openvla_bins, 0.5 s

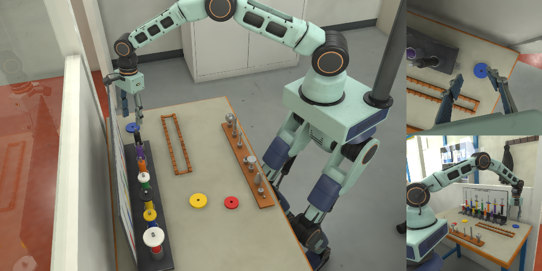R -268 -74 1393, -4 80 59, -75 -42 51, 67. Base. Camera 946, -4 -74 -67

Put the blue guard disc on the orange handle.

122 138 156 127 128 129 123 128 128 128
